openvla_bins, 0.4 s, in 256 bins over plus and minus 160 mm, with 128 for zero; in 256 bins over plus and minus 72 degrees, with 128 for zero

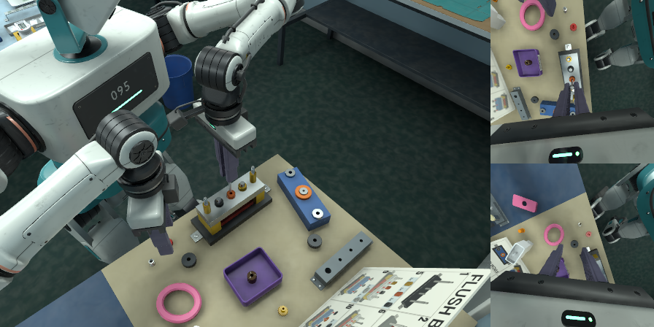R -148 133 662, 2 64 77, -14 -76 63, 47. L -35 19 752, 2 64 77, -63 -58 51, 10. Base. Camera 745, -2 -64 -77

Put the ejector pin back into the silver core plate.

128 128 128 128 128 128 93 129 133 134 128 128 128 1 128 128 128
